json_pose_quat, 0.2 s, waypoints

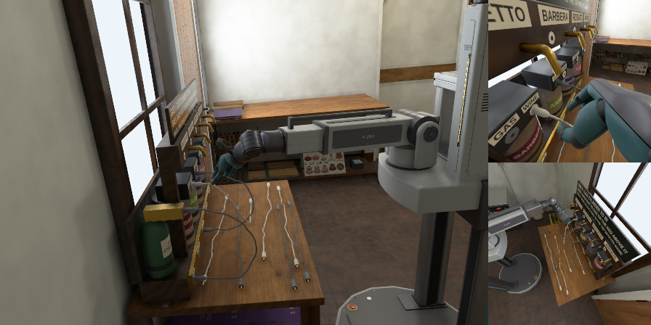R 758 41 310, 61 4 -79, 6 -100 0, 14, tips 15 24 122, 15 71 123, 6 36 86, -9 32 79, -18 32 70. Base. Camera 620 1231 798, 2 -94 -34, -100 1 -8
{"arm": {"position": [0.758, 0.041, 0.310], "rotation": [0.010, -0.945, -0.030, -0.325], "gripper": 0.014, "thumb": [0.015, 0.024, 0.122], "index": [0.015, 0.071, 0.123], "middle": [0.006, 0.036, 0.086], "ring": [-0.009, 0.032, 0.079], "little": [-0.018, 0.032, 0.070]}, "base": [0.000, 0.000, 0.000]}

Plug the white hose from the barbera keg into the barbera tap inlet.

{"arm": {"position": [0.720, 0.021, 0.320], "rotation": [0.003, -0.946, 0.000, -0.323], "middle": [0.006, 0.036, 0.087], "ring": [-0.009, 0.031, 0.078], "little": [-0.018, 0.033, 0.071]}}
